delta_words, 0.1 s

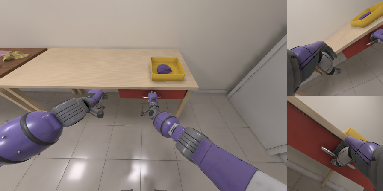R 56 591 519, 0 71 71, 0 -71 71, 7, tips 15 35 124, 21 58 125, 4 55 123, -13 59 122. L -216 413 323, 0 95 31, 0 31 -95, 40, tips 15 -19 125, 21 -75 125, 4 -74 126, -12 -75 122. Base. Head 0 48. Camera 1291, 0 74 67, 100 0 0

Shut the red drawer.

R left 2 up 1 away 10 tipaway 0 open 8t500500500i500500501m500518506r500501500 L down 1 away 1 tipaway 0 open 1t500500500i500500500m500500500r500500500 B500500500
